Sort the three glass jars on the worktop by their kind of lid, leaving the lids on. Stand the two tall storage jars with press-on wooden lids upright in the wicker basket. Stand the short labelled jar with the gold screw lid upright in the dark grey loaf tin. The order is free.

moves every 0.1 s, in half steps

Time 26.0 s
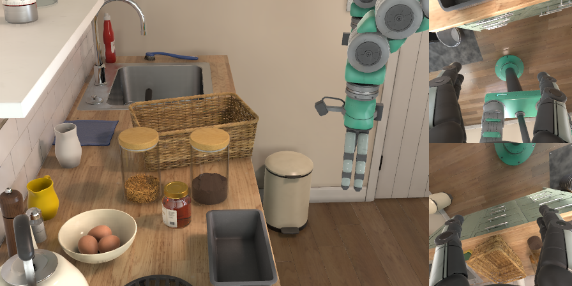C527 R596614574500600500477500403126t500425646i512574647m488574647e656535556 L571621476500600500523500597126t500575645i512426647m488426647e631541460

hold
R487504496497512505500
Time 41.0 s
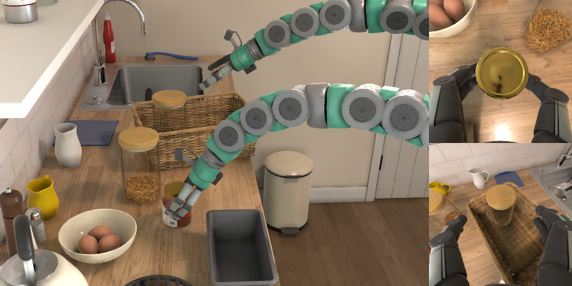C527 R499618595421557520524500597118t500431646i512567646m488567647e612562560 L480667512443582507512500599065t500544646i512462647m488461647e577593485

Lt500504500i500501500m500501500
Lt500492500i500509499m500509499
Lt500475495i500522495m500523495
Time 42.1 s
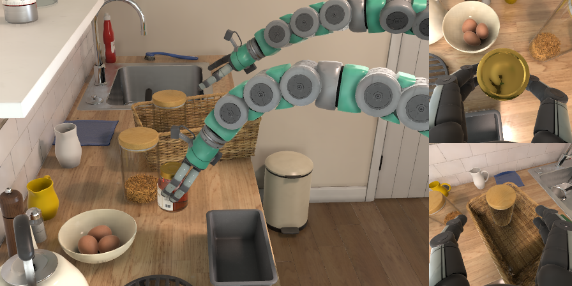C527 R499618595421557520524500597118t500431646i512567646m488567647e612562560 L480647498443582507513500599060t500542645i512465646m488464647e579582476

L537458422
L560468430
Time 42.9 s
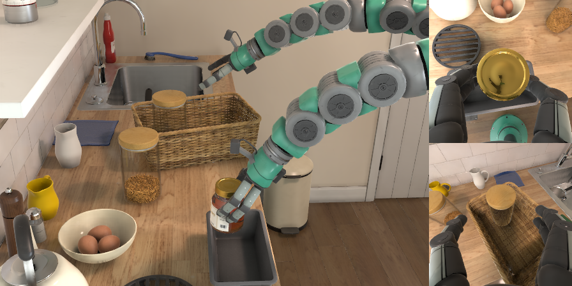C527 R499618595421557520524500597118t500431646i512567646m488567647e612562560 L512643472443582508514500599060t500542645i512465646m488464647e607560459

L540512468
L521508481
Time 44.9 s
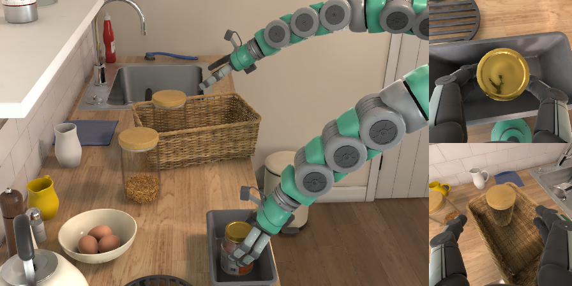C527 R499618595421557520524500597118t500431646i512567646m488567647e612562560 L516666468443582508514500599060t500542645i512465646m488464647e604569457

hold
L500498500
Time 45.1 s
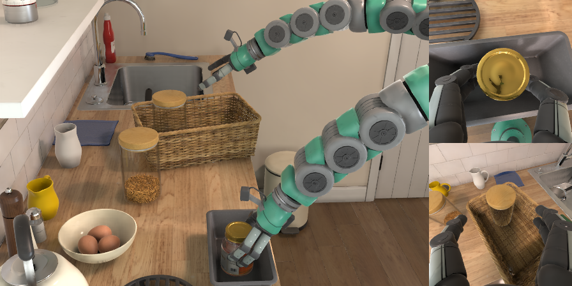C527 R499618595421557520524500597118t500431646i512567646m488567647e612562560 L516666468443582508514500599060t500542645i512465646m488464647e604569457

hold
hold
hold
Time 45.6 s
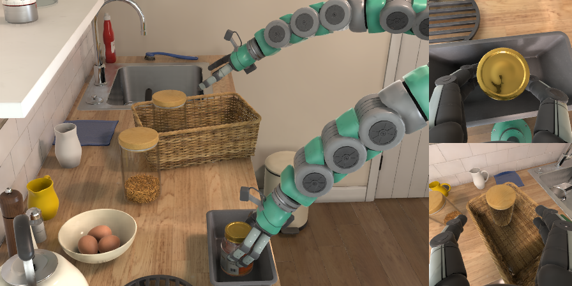C527 R499618595421557520524500597118t500431646i512567646m488567647e612562560 L515666468443582508514500599061t500542645i512465647m488464647e603569457

L502500500i500499500m500499500
L502498500t500501500i500499500m500498500
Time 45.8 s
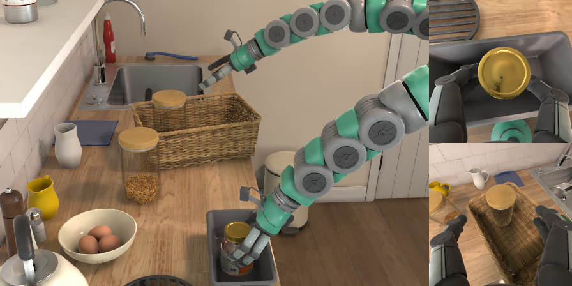C527 R499618595421557520524500597118t500431646i512567646m488567647e612562560 L516666468443582508514500599064t500545645i512464647m488463647e604569457

Lt500501500i500498500m500498500
Lt500501500i500497500m500497500
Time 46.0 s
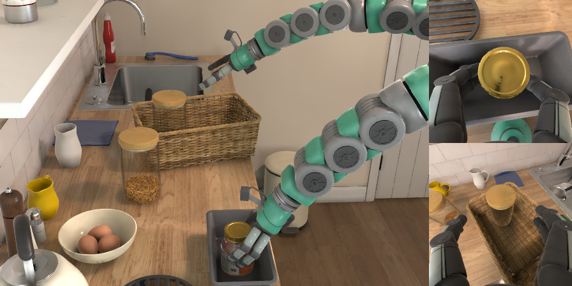C527 R499618595421557520524500597118t500431646i512567646m488567647e612562560 L516666468443582508514500599066t500545645i512463647m488462647e604569457

Lt500507500i500489500m500490500
Lt500514500i500484500m500485500
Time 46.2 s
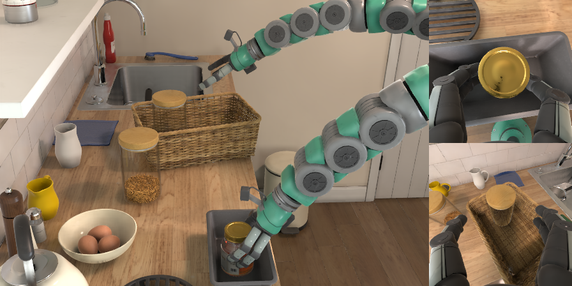C527 R499618595421557520524500597118t500431646i512567646m488567647e612562560 L516666468443582508514500599071t500547645i512460647m488459647e604569457

Lt500516500i500481500m500482500
Lt500518500i500481500m500482500
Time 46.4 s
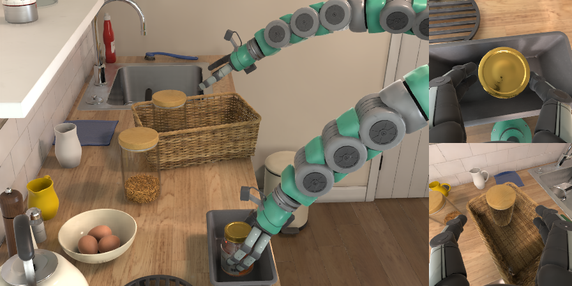C527 R499618595421557520524500597118t500431646i512567646m488567647e612562560 L516666468443582508514500599092t500557646i512448647m488448647e604569457

Lt500511500m500486500
L500502502t500505499i500492499m500492499
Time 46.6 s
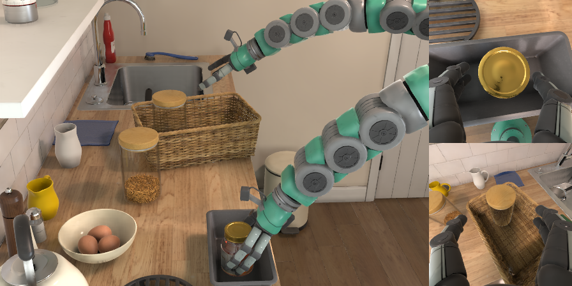C527 R499618595421557520524500597118t500431646i512567646m488567647e612562560 L516666468443582508514500599113t500567646i512437647m488437647e604569457

hold
Lt500499500
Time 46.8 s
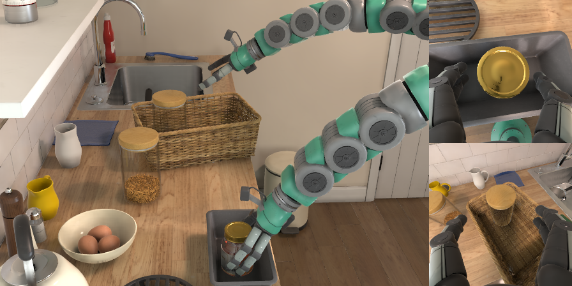C527 R499618595421557520524500597118t500431646i512567646m488567647e612562560 L516666468443582508514500599115t500568645i512435647m488435647e604569457

hold
hold
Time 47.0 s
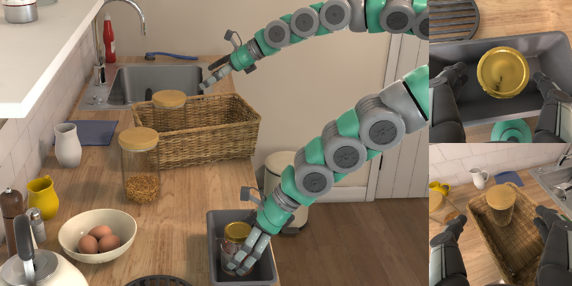C527 R499618595421557520524500597118t500431646i512567646m488567647e612562560 L516666468443582508514500599116t500567645i512434646m488434646e604569457

R493508479500500502500 L510486498
R485518456501498504500 L524468496
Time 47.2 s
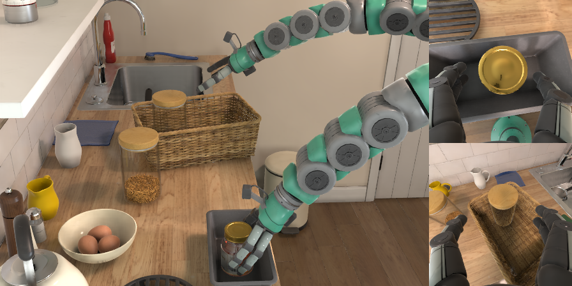C527 R498619592420557520524500597118t500431646i512567646m488567647e611563558 L517664468443582508514500599115t500567646i512434646m488434646e605568457

R476524435501498506500 L538444494
R472528419503498506500 L550424494
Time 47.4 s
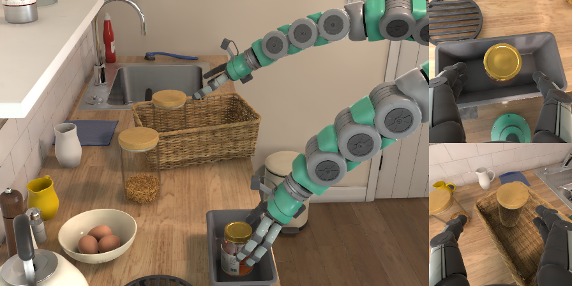C527 R495622584419555519524500597118t500431646i512567646m488567647e610565554 L522657467443582508513500599115t500567646i512434646m488434646e610564456

R470532411503496506500 L556412494e577444484
R468532412501496508500 L555408492e578444482
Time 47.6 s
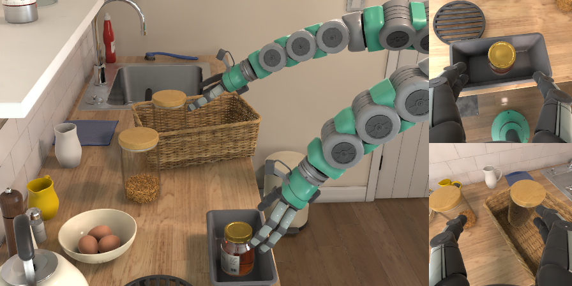C527 R491626574417553519522500598118t500431646i512567646m488567647e608568547 L528648467443582508513500599115t500567646i512434646m488434646e619558455

R468530412501498508500 L547402493e575446487
R470532409501496508500 L544406495e567452490
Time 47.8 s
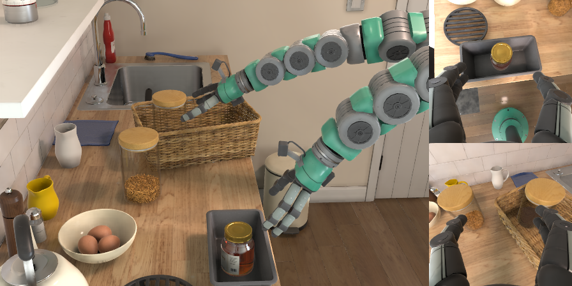C527 R488629564416551518521500598118t500431646i512567646m488567647e605573540 L533637466443582508513500599115t500567646i512434646m488434646e627552453

R470532411501496508500 L534420497
R469534414501498508500 L524446498
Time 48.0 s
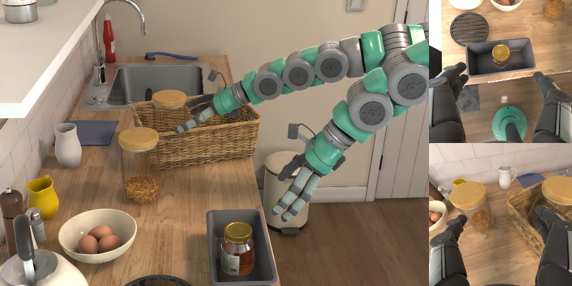C527 R484633555414548518520500598118t500431646i512567646m488567647e604579533 L537629465443582508513500599115t500567646i512434646m488434646e633548452

R469534416501496508500 L512472498
R470532420501496506500e488556472
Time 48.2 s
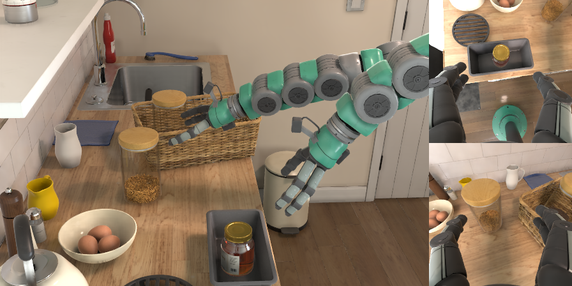C527 R482635548413546518520500598118t500431646i512567646m488567647e603587527 L538627465443582508513500599115t500567646i512434646m488434646e636546452

R476526435501496504500e485538484 L500498500
R483518454499496504500e489528492
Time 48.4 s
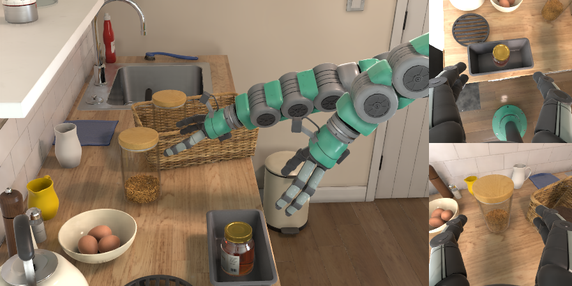C527 R479639539412545517518499598118t500431646i512567646m488567647e602592525 L538627465443582508514500599115t500567646i512434646m488434646e636546452

R488506475e493514497
hold
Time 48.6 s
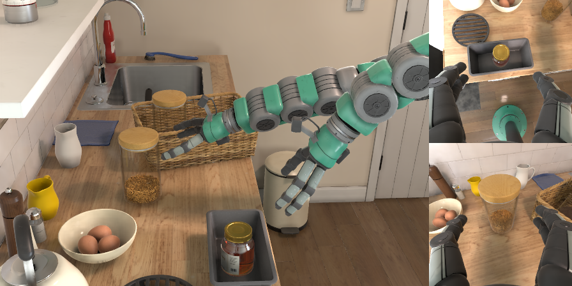C527 R478640537412544516518500598118t500431646i512567646m488567647e601594525 L538627465443582508514500599115t500567646i512434646m488434646e636546452

R498500502500500500500
R500500500
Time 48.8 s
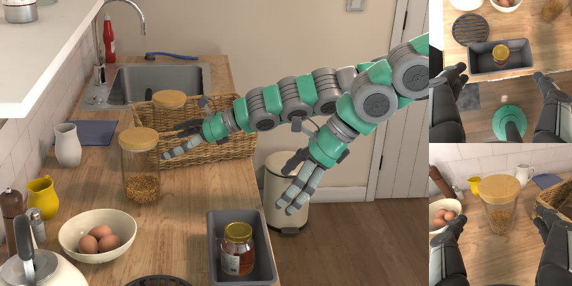C527 R478640537412544516518500598118t500431646i512567646m488567647e601594525 L538627465443582508514500599115t500567646i512434646m488434646e636546452

hold
R498500500t500501500i500499500
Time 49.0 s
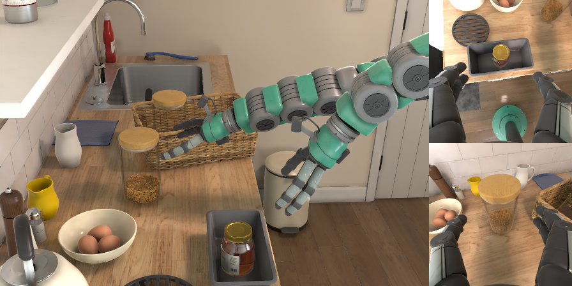C527 R478640537412544516518500598118t500431646i512567646m488567647e601594525 L538627465443582508514500599115t500567646i512434646m488434646e636546452

R482510503t500505501i500496501m500496501
R462520506t500502500i500499500m500499500e464526540
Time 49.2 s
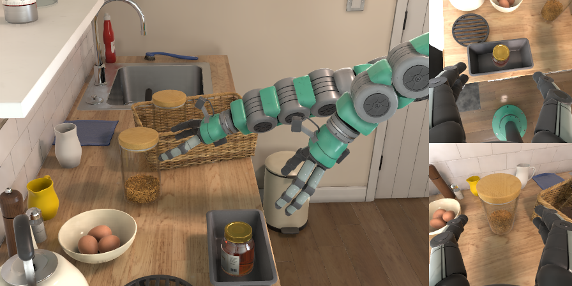C527 R475641538412544516518500598114t500434646i512565647m488565647e599595527 L538627465443582508514500599115t500567646i512434646m488434646e636546452

R450522506t500505501i500496501m500496501e451528548
R447528510t500499500i500501500m500501500e444534547
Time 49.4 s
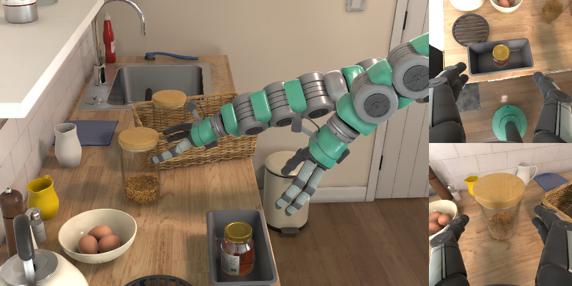C527 R471643538412544516518500598113t500435646i512565647m488565647e594598532 L538627465443582508514500599115t500567646i512434646m488434646e636546452

R442526507i500501500e442536541
R441528511t500498499e440536533
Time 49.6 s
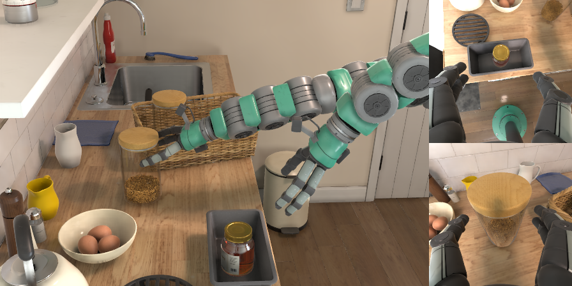C527 R464646539412544516518500598113t500434646i512565647m488565647e587603537 L538627465443582508514500599115t500567646i512434646m488434646e636546452

R449526508e448542530
R462520506e464546528
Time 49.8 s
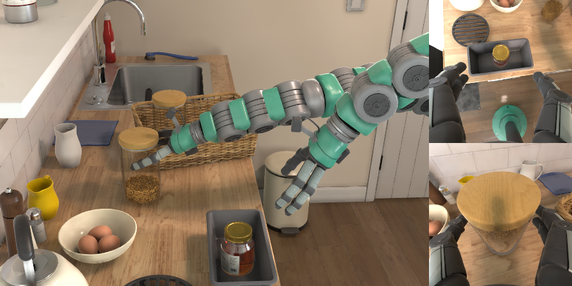C527 R458650541412545516518500598115t500434646i512565647m488566647e581607541 L538627465443582508514500599115t500567646i512434646m488434646e636546452

R476512504
R490502502 L500500500
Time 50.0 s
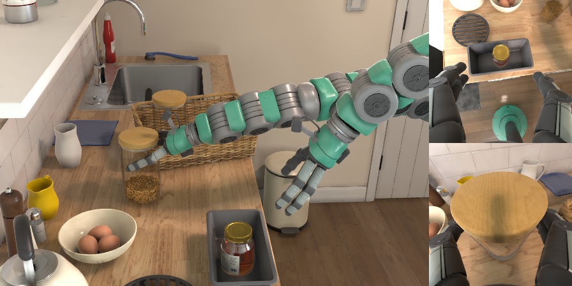C527 R455650541412544516518500598115t500434646i512566647m488566647e579611543 L538627465443582508514500599115t500567646i512434646m488434646e636546452

hold
L500500500
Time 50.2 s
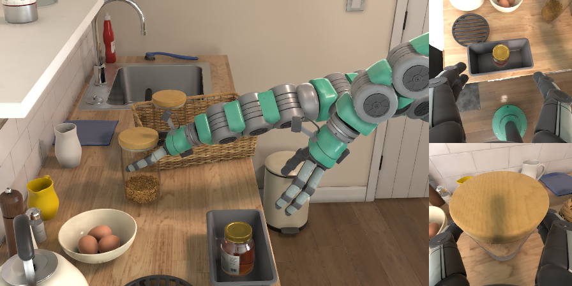C527 R455650541412544516518500598115t500434645i512566647m488566647e578611543 L538627465443582508514500599115t500567646i512434646m488434646e635546452

hold
R500502500t500506500i500495500m500496500
Rt500512500i500490500m500490500
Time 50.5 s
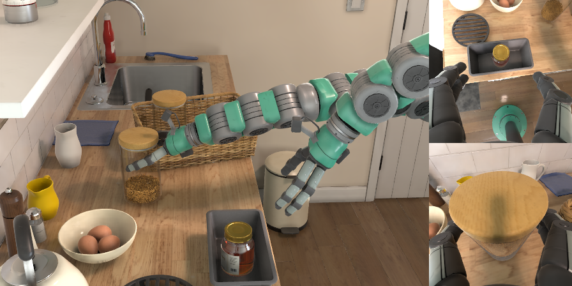C527 R455650541412544516518500598113t500435646i512565647m488565647e578611543 L538627465443582508514500599115t500567646i512434646m488434646e635546452

Rt500512500i500489500m500489500
Ri500489500m500490500
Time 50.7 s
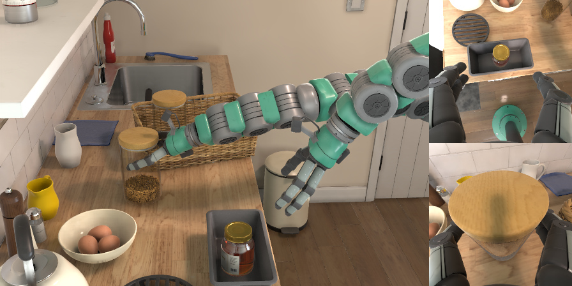C527 R455651541412544516518500598100t500441646i512559647m488559647e578611543 L538627465443582508514500599115t500567646i512434646m488434646e636546452

Rt500496501i500501500m500501500
Rt500510502i500491501m500490501
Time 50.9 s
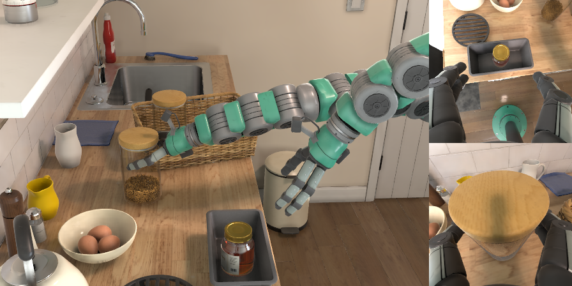C527 R455651541412544516518500598096t500442646i512555647m488556647e578611543 L538627465443582508514500599115t500567646i512434646m488434646e635546452

Rt500530500i500478500m500477500
Rt500546492i500463496m500463496
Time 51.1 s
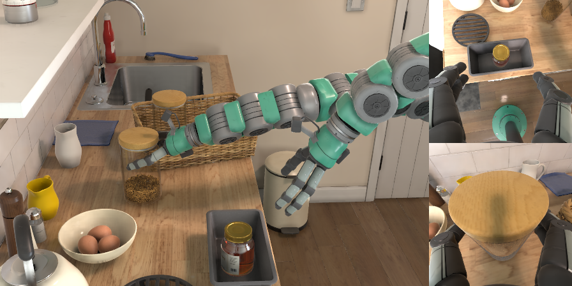C527 R455650541412544516518500598094t500443647i512553647m488555647e578611543 L538627465443582508514500599115t500567646i512434646m488434646e635546452

R502488500t500544492i500465496
R502468500t500545491i500463495m500462495
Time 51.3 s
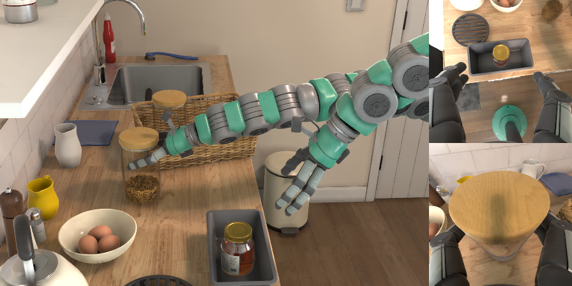C527 R455650541412544516518500598091t500445646i512553647m488554647e578611543 L538627465443582508514500599115t500567646i512434646m488434646e635546452

R511442504
R530422512
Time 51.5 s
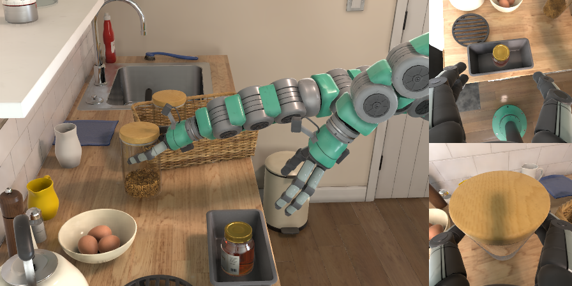C527 R456645541412544516518500598091t500445646i512553647m488554647e580607543 L538627465443582508514500599115t500567646i512434646m488434646e635546452

R545418515e549428492
R551436519e553442492
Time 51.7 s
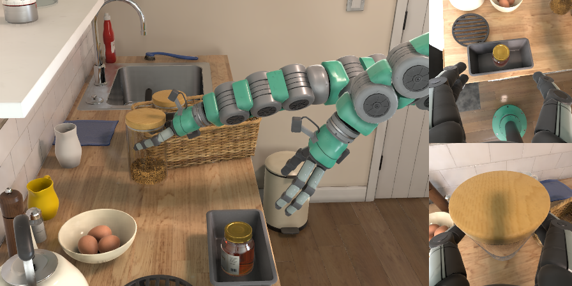C527 R461636543412544516518500598091t500445646i512553647m488554647e585599542 L538627465443582508514500599115t500567646i512434646m488434646e635546452

R551456517500498500500e554450484
R552460520e555450475
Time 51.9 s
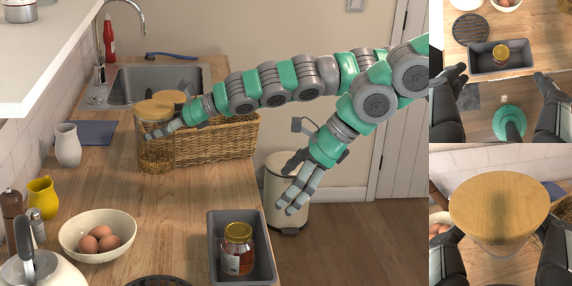C527 R466632544411544516517500598091t500445646i512553647m488554647e591593540 L538627465444582508514500599115t500567646i512434646m488434646e635546452

R554458520
R558458522500500498500
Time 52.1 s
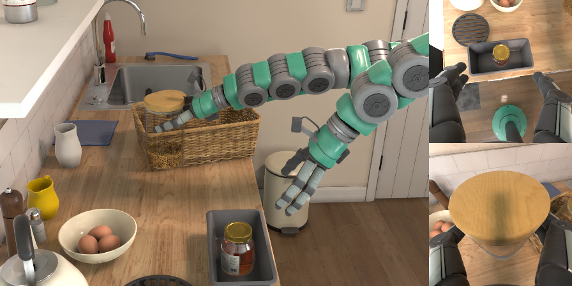C527 R473627548411544515517500599091t500445646i512553647m488554647e597588536 L538627465444582508514500599115t500567646i512434646m488434646e635546452

R560452521
R567448526
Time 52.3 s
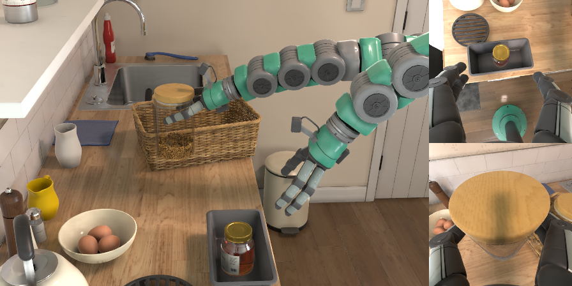C527 R478624549411544515516500599091t500445646i512553647m488554647e603582532 L538627465444582508514500599115t500567646i512434646m488434646e635546452

R572444534
R575442541500498500500
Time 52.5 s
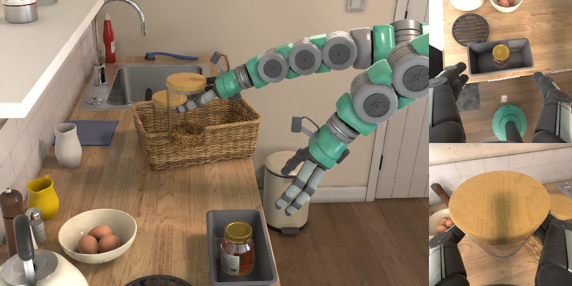C527 R487616554411543515516500599091t500445646i512552647m488554647e610574531 L538627465443582508514500599115t500567646i512434646m488434646e635546452

R573448552
R566454563
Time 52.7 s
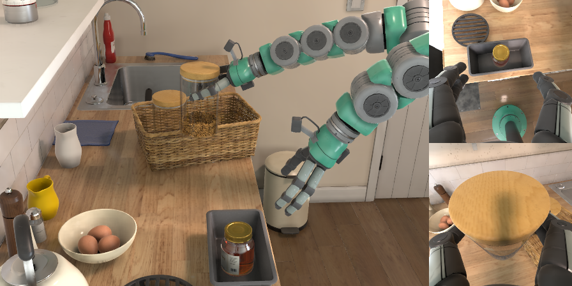C527 R495610560411543513515501599091t500445646i512552647m488554647e617564535 L538627465443582508514500599115t500567646i512434646m488434646e635546452

R552458575502500498500
R536468588502498498500 L500500500
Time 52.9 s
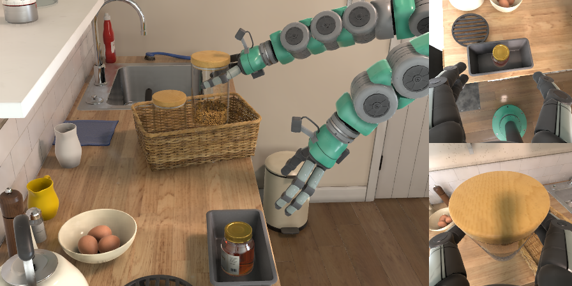C527 R501606568411543513515500599091t500445646i512552647m488554647e622558542 L538627465443582508514500599115t500567646i512434646m488434646e635546452

R521478598
R508488604
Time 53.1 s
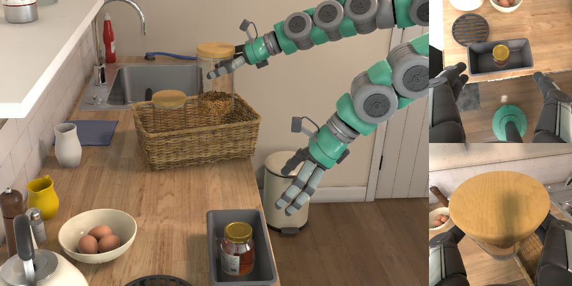C527 R504603578411544513514500599091t500445646i512552647m488554647e624555552 L538627465443582508514500599115t500567646i512434646m488434646e635546452

R498494604500498500500
R492500604
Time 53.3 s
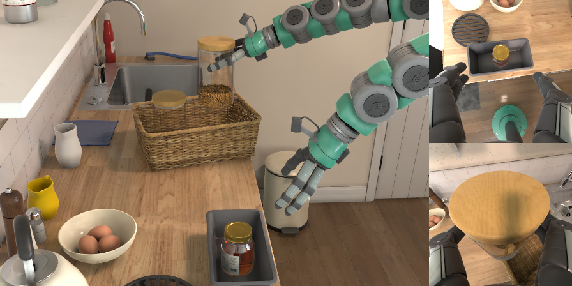C527 R504603587411544513514500599091t500445646i512552647m488554647e624555562 L538627465443582508514500599115t500567646i512434646m488434646e635546452

R491506602
R496518594
